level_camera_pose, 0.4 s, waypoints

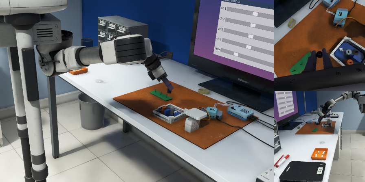R 176 538 1308, 61 79 8, 13 1 -99, 18. Base. Camera 1384, 2 40 92, 100 -5 0
R544634577561579508513501401018 B500500500

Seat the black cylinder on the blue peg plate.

R545634558556579474458499409000
